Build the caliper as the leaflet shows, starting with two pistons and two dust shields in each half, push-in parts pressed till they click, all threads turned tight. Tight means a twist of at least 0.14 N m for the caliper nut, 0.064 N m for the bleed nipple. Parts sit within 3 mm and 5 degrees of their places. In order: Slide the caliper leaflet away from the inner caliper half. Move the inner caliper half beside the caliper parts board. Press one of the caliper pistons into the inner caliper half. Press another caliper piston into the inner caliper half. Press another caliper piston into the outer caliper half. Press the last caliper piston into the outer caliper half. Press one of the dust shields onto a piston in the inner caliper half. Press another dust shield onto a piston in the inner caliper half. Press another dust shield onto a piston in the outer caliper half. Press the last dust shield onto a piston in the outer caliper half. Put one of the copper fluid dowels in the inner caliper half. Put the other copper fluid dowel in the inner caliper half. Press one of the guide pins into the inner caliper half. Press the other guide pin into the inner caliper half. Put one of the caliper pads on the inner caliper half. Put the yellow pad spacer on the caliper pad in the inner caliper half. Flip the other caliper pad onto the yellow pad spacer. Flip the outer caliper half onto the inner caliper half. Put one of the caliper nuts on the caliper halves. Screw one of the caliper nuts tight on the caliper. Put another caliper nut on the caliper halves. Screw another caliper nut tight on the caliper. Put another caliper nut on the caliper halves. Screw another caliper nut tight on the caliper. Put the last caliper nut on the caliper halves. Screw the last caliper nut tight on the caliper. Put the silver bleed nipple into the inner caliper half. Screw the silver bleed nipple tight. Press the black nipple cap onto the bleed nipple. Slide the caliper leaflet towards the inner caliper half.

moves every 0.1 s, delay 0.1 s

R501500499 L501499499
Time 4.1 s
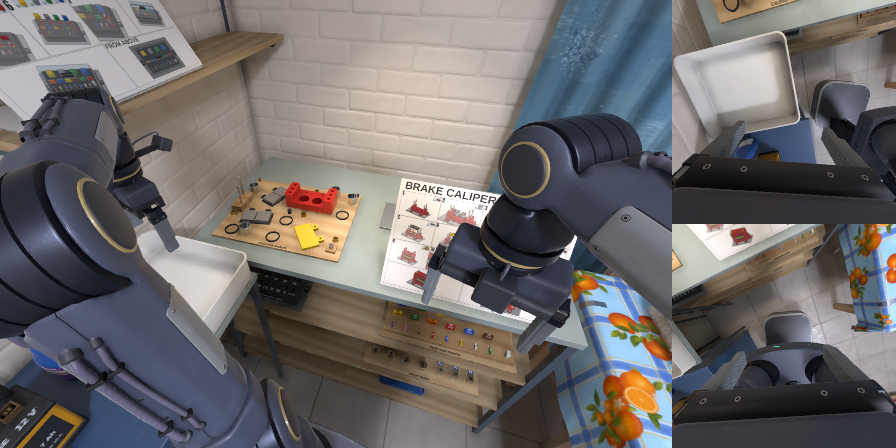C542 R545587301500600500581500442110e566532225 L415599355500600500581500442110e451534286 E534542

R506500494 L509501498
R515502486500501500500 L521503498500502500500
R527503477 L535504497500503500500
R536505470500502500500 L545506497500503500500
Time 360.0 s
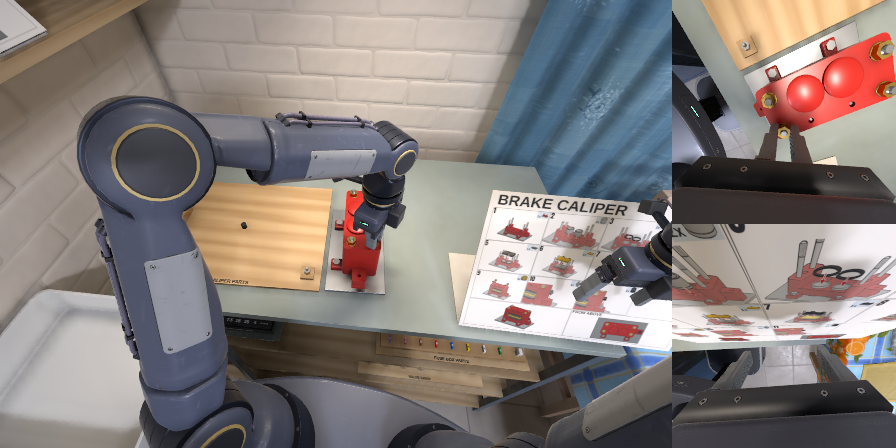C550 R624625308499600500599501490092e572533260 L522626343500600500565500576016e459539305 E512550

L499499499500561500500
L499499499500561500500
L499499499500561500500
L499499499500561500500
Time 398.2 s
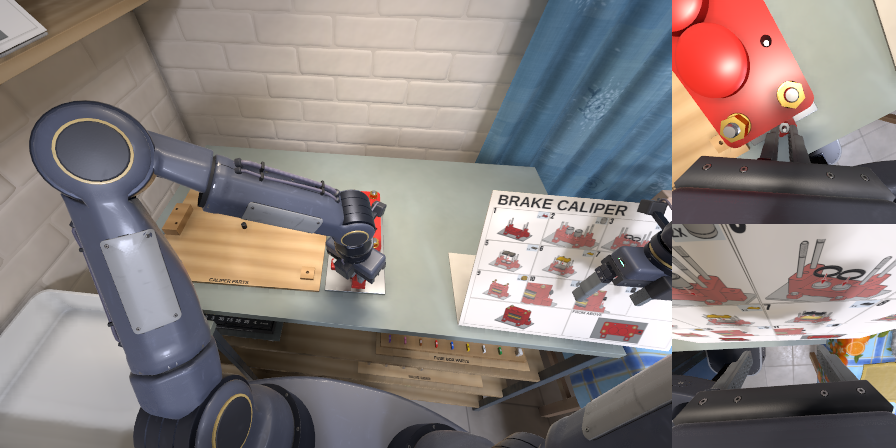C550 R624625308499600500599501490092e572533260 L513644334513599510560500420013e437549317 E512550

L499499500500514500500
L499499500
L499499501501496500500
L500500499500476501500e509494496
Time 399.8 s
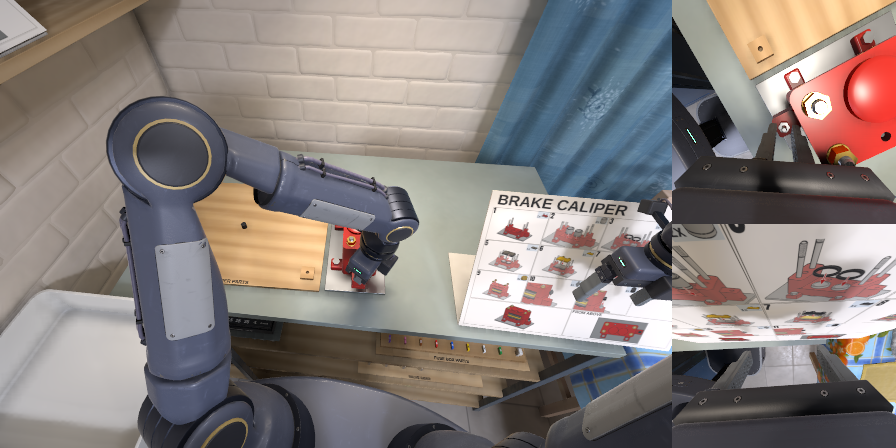C550 R624625308499600500599501490092e572533260 L516644334486599509558501581013e461543311 E512550

L499499500500504500500
L498499499500524500500e490501503
L497499498500545499500
L497499498500557499500
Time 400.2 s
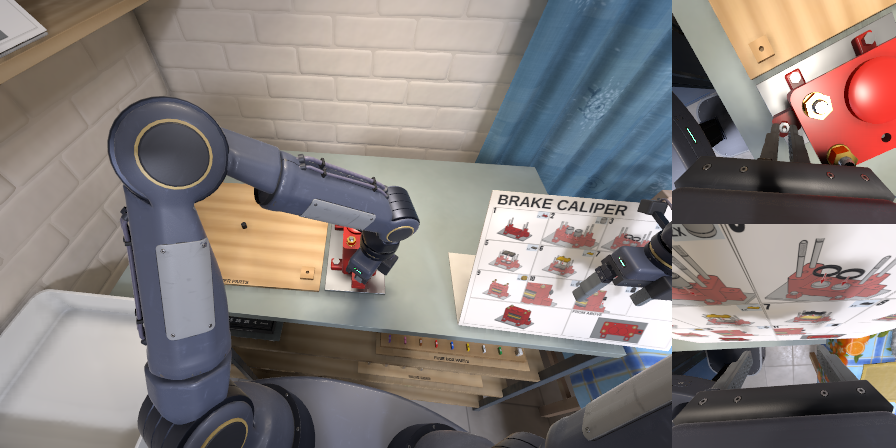C550 R624625308499600500599501490092e572533260 L515644333490599513580500560013e457543312 E512550

L496499499500559500500
L496499499500559500500e475504503
L496499500500558500500e474506505
L496499501500558500500e474508507
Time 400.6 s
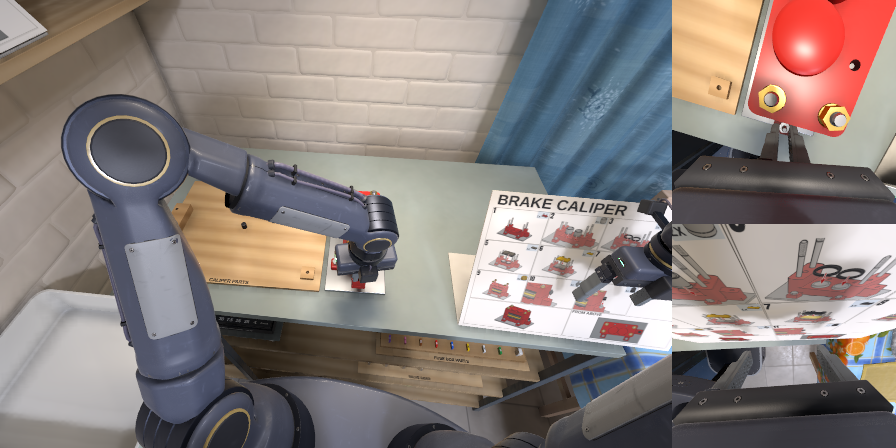C550 R624625308499600500599501490092e572533261 L514644333502599516600500491013e447544313 E512550

L497499501500559500500e474510508
L497499502500558500500
L497499502501555500510
L498499501501535500508
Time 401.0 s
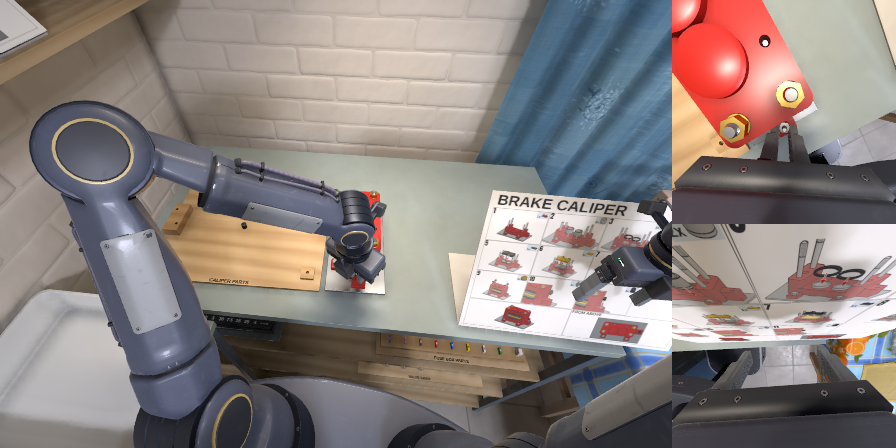C550 R624625308499600500599501490092e572533260 L513644334514599509553500415013e437548317 E512550

hold
L499499500
L499499501500496500500
L500499500500476500500e509495496
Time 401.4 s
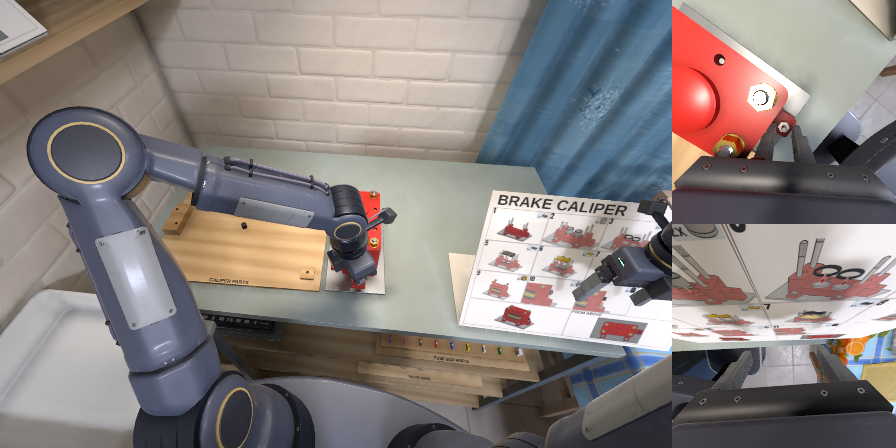C550 R624625308499600500599501490092e572533261 L513644334515599507541500409020e436550317 E512550

L501499498500455501500
L502500497500442501500
L502500497500441500500
L502499498501442500500e525493495
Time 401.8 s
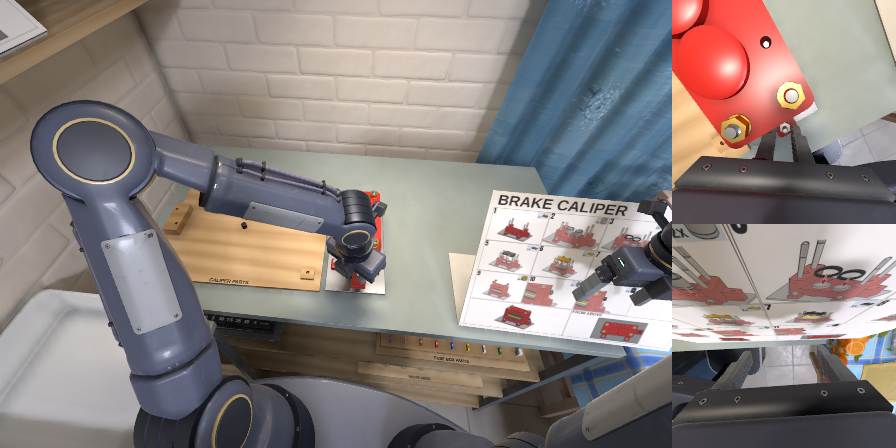C550 R624625308499600500599501490092e572533260 L514644333507599514587501451021e445544313 E512550

L502499499501442500500
L502499500500440500500
L502499500500440499500
L502500500500441500500
